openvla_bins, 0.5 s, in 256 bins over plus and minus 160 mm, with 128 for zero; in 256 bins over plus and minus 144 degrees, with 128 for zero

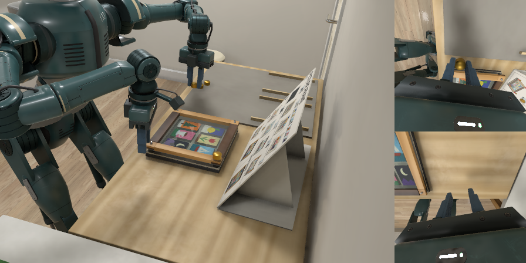R -133 29 1046, -6 85 53, -9 52 -85, 37. L -9 -167 1456, -7 86 51, 91 26 -32, 24. Base. Camera 1504, 7 -86 -51

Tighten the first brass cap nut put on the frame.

206 124 173 129 124 126 86 88 163 86 127 134 132 1 128 128 128
